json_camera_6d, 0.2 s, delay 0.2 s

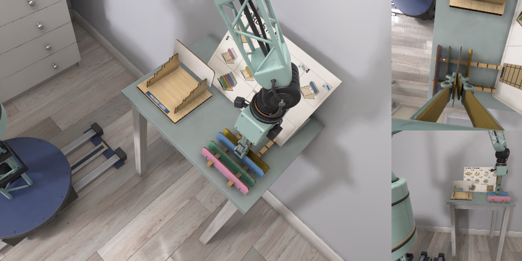R 149 65 1001, -14 50 86, 69 -57 44, 3. Base. Camera 947, 14 -50 -86
{"arm": {"position": [0.149, 0.065, 1.001], "rotation": [-0.706, -0.655, 0.268, 0.695, -0.568, 0.441], "gripper": 0.003}, "base": [0.000, 0.000, 0.000]}

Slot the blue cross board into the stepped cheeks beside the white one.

{"arm": {"position": [0.123, -0.008, 0.981], "rotation": [-0.706, -0.656, 0.266, 0.694, -0.567, 0.443], "gripper": 0.000}, "base": [0.000, 0.000, 0.000]}
